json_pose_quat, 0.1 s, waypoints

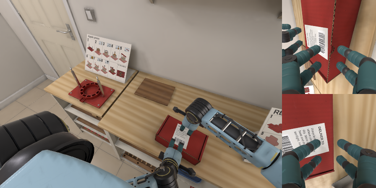R 504 21 123, 31 -1 -95, 95 -2 31, 30, tips 18 -23 131, 19 23 131, -19 23 131, -19 -23 131. L 373 32 92, 76 9 -64, -64 -8 -77, 30, tips 18 23 131, 19 -23 131, -19 -23 131, -19 23 131. Base. Head 35 48. Camera 118 44 695, 55 38 -74, 57 -82 0
{"right": {"position": [0.504, 0.021, 0.123], "rotation": [0.110, 0.706, 0.691, 0.108], "gripper": 0.030, "thumb": [0.018, -0.023, 0.131], "index": [0.019, 0.023, 0.131], "middle": [-0.019, 0.023, 0.131], "ring": [-0.019, -0.023, 0.131]}, "left": {"position": [0.373, 0.032, 0.092], "rotation": [0.315, -0.678, 0.602, -0.281], "gripper": 0.030, "thumb": [0.018, 0.023, 0.131], "index": [0.019, -0.023, 0.131], "middle": [-0.019, -0.023, 0.131], "ring": [-0.019, 0.023, 0.131]}, "base": [0.000, 0.000, 0.000], "head": [0.610, 0.838]}

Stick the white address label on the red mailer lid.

{"right": {"rotation": [0.108, 0.709, 0.689, 0.106], "gripper": 0.031, "thumb": [0.018, -0.024, 0.132], "ring": [-0.019, -0.023, 0.132]}, "left": {"position": [0.332, 0.094, 0.118], "rotation": [0.299, -0.636, 0.645, -0.302], "gripper": 0.029, "thumb": [0.019, 0.023, 0.131]}, "head": [0.608, 0.839]}
